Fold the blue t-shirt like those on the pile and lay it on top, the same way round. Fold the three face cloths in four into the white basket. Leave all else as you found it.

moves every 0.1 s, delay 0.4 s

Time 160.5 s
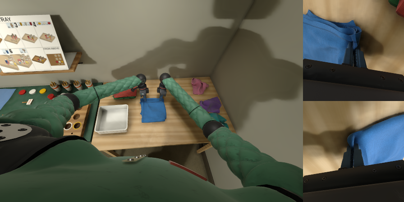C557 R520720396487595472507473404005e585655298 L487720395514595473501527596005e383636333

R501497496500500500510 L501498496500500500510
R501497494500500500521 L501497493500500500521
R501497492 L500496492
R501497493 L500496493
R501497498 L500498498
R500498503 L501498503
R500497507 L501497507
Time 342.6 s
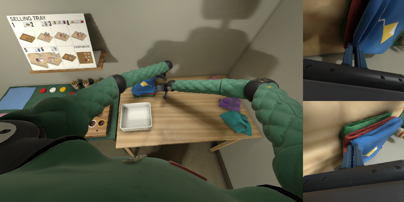C557 R507711416441573536420453464004e620602326 L504712448446584504417447484007e449626358

hold
hold
hold
hold
hold
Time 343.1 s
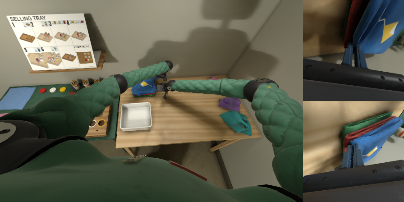C557 R507711416441573536420453464005e621602326 L504712448445583504417446484007e450625359

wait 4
R500499497500500498510 L499498498501500498510
R498495496500500498518 L497495498501500498516
R497495496 L496495498
R497495496 L496496497
R499494496 L500495497
R504495496 L505495498
R508495497e499498501 L510495499
R511495498e500498501 L512495500
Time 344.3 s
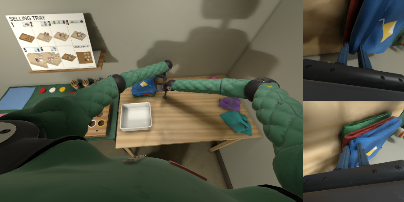C557 R506710414442573535419453464023e621601325 L503711447446584504417447484023e446626357

R513493499e503498499 L514494501
R516492498e506498498 L516491501
R523483497500502497500e512487498 L522483499500500497500
R529475493499504493503 L526476496500501493500
R529474487498505490500 L529474493500501490500
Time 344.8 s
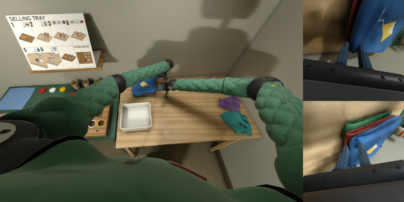C557 R510708415442573536419454464023e624599325 L507709447446584505416448484023e451624358

R529477482497506488500 L529476489499501487500
R527480479497506488500e515482496 L527479487498501487500
R524484478497505489500e511483498 L523483485498501488503e504500500
R518489481497504491500e507487499 L519487486498501490500e505500500
R512494484497503494500 L513491490498501493500e507500500
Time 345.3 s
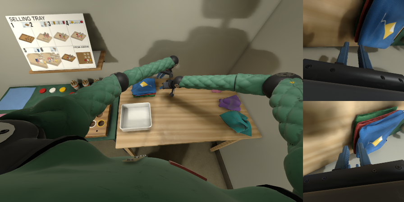C557 R525698411453580537412463470026e636589320 L520699446456590505411458485023e450623358

R505497491 L506496494499500496500
L501497498
R499499498500500499500
hold
hold
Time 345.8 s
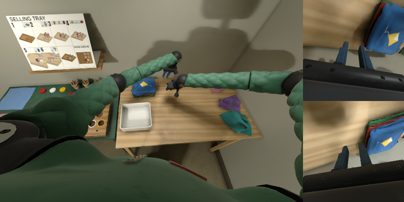C557 R535692403469588536405476479026e643582318 L531692440473596502404474488026e447625358

hold
hold
hold
R497499499 L498499499
hold
R498499499
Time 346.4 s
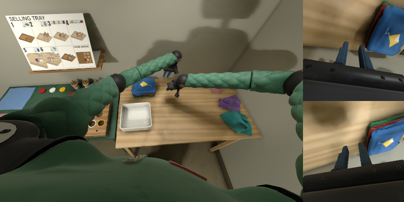C557 R536692402470588536405476479026e643582318 L531692439474596502404474487026e447625358

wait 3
Re497515497
Re500529489
Re500534486
Re499535485
Re497535485
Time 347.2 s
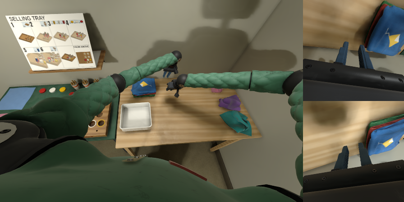C557 R535691402470588536405476479026e643585316 L531692439474596502404474488026e447625358

Re495534485
Re494534485
Re492534485
Re490535485
Re489534485
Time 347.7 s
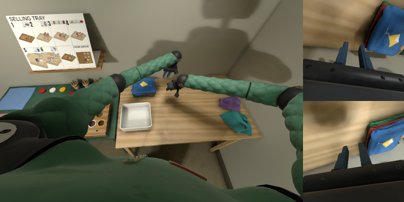C557 R535692402470588536405476479026e645603306 L531692440474596502404474488026e447625358

Re487534485
Re485532486
Re483533485
Re482532485
Re480531486
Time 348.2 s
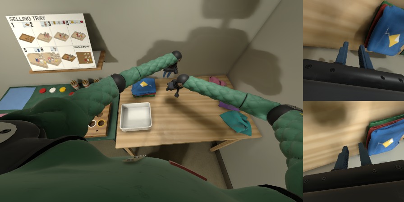C557 R535692402470588536405476479026e642620296 L531692440474596502404474488026e447625358

Re479530487
Re477531487
Re475530487
Re473528487
Re471528487
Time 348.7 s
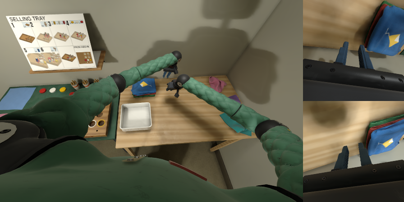C557 R535692402470588536405476479026e634638286 L531692440474596502404474488026e447625358

Re469527489
Re467526489
Re466524490
Re464523490
Re463521491
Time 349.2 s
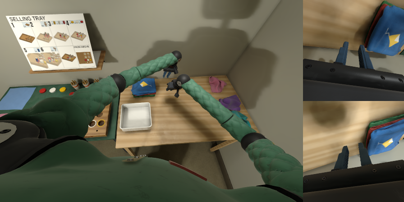C557 R535692402470588536405476479026e621653277 L531692440474596502404474488026e447625358

Re461519492
Re465516495
hold
L499498499
hold
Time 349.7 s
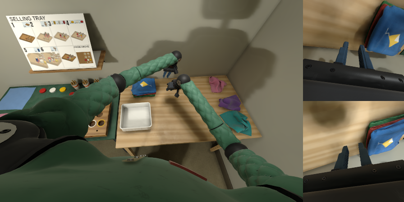C557 R535692402470588536405476479026e603666269 L531692440474596502404474488026e447625358

hold
hold
hold
B503493500
B508480500
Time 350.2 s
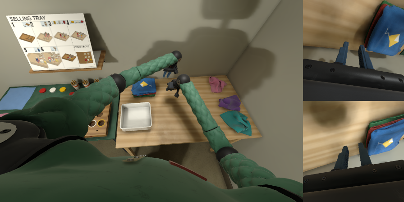C557 R535692403470588536405476479026e599668267 L531692440474597502404474488026e447625359

B512468501
B515459501
B517456501
B517457500
B514464500
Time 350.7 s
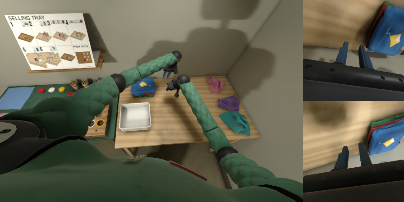C557 R537691403471588536405477479026e605668268 L533692440475597502404475487026e454625359

B509476500
B504489500
hold
hold
hold
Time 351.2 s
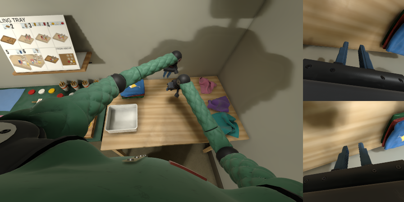C557 R534692402469588536405476479026e596668267 L529692440473596502404474488026e444625358

hold
hold
hold
hold
hold
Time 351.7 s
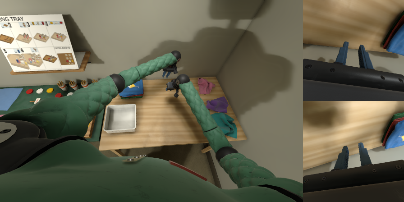C557 R536691403470588536405477479026e601668268 L532692440474597502404475488026e450625359

hold
hold
Re486504503
Re472509499
R500499499e465511497
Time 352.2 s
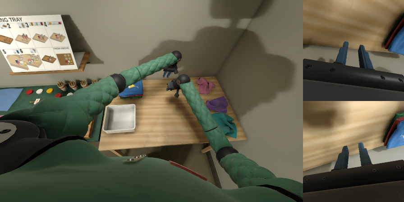C557 R535692402470588536405476479026e599668267 L531692440474596502404474487026e447625358

Re465509498
Re464508498 L499498498
Re468506500
hold
hold
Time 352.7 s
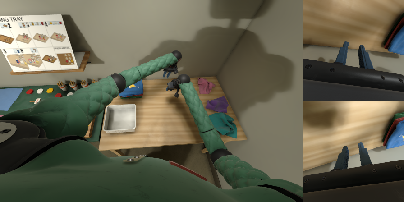C557 R535692403470588536405476479026e586673264 L531692440474596502404474488026e447625358

hold
hold
hold
R504498496 L503497496500503500500
R508498492500499499500 L506497492500507500500
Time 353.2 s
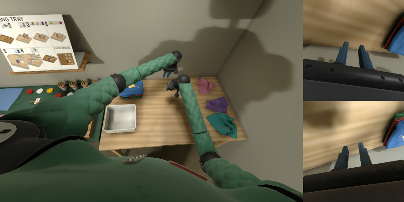C557 R536692403470588536405476479026e579675263 L531692440474597502404474488026e448625359

R512499488500498498500 L510496488500511499500
R515499485 L512496486499513499500
R518499483500499498500 L514496484499515499500
R519498483500498497500 L515497483499516499500
R520498483500498497500 L515497483499517499500
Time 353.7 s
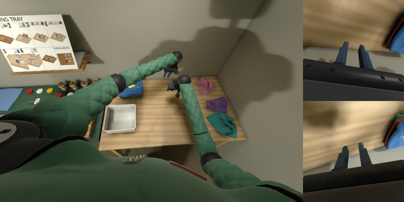C557 R538692401471589536405477478026e581676260 L533691438474597504403474495026e447626358

R519499483500498498500e512500491 L516497483499517498500
R519499483500498498500e511500491 L515497483499516498500
R518498482500498498500 L515497482499517499500
R518499482500498498500 L515497482499517499500
R519499482500498497500 L515497483499517499500
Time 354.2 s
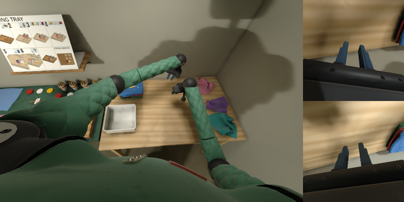C557 R548692392473590535405482475026e589676252 L541690430478597509406477524026e445627358

R520499483500498497500 L515498483499517498500e505497502
R519498483500498498500 L515498482499517498500
R518499482500498498500 L515497483499516499500
R517499482500498497500 L515498482499516499500
R517499483500498497500 L514498483499516498500
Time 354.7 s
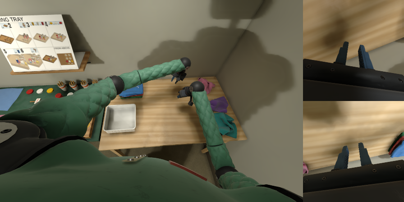C557 R559692383476591534405486471026e598676244 L550689421484598514418479554026e444627358

R518499482499498498500 L514498482499517498500
R518498482499498498500 L515498482499517499500
R517498483500498497500 L515498483499516499500
R518499482500498497500 L515498482499517498500
R517499482500498498503 L514498482499517498500
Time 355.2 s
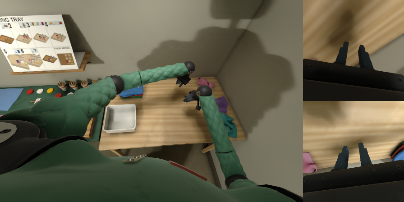C557 R569692373479592533406490467026e607674234 L558689411492598516439482577026e444627358

R517499482500498498500e512496488 L514498483499517499500e508496502
R518499482500498497500e512495488 L515498482499517499500e510495503
R518498482500498497500e513494488 L515499481499517499500
R517498482500498497500 L514500482500517500503
R517499482500498498500 L514500482500517501500
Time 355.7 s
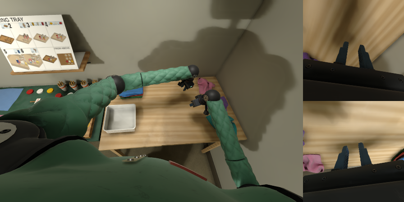C557 R579692364481593532407494464026e615672225 L567689402499599516466485593026e446626359

R516499484500498498500 L513499483499515501500
R510499489 L508499489499509500500
hold
hold
hold
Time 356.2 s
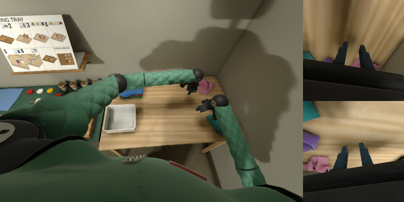C557 R589692355485594532408498460029e623668215 L575690393504599514498486599029e450624360

hold
hold
hold
hold
R500498500 L500498499
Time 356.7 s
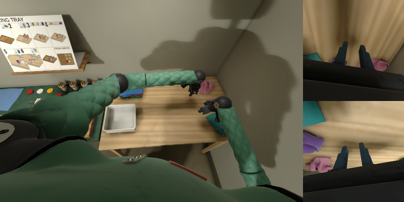C557 R591692353485594531408499460029e623667214 L577690391505599513503487599029e450624360

hold
hold
R499498499
L499498499
hold
